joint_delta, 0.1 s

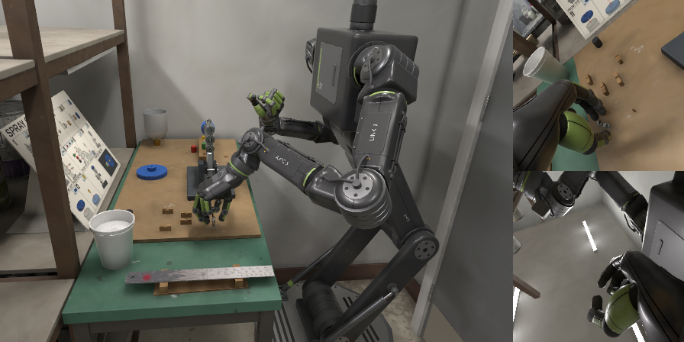R joints -24 13 -10 130 -45 57 -35, 290 -52 306, 64 30 70, -51 85 10, 5, tips 18 33 106, 18 62 108, 7 44 74, -10 40 66, -21 39 59. L joints 32 47 -58 122 19 -79 64, 422 174 43, -1 0 -100, -100 -1 1, 22, tips 15 -29 125, 24 -65 125, 6 -65 125, -10 -40 66, -21 -39 59. Torso joints 454. Base. Camera 479 1005 534, -17 -90 -40, -98 17 4

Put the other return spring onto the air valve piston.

Rt501500500i500500500m500500500l500500500 L500500500500500500500490t500494499i500504500m500504500r500500500l500500500 B500500500
